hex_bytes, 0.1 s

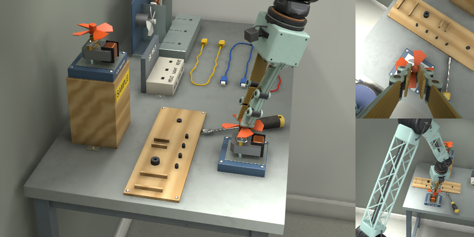R 182 713 1194, -27 96 -6, -25 0 97, 16. Camera 841, 1 52 85, 100 -2 0

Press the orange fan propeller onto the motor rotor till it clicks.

7FF801800800800800FFF
